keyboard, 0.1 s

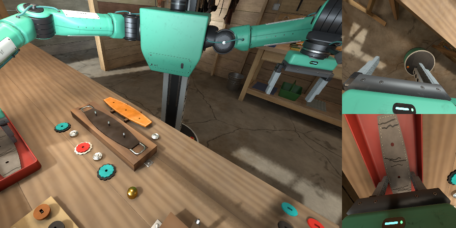R -507 413 326, 0 100 1, 62 0 79, 64. L 397 214 434, 0 100 0, -96 0 27, 110. Base. Camera 430, 5 60 80, 100 -8 0

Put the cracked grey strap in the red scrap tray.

R> a1 z12
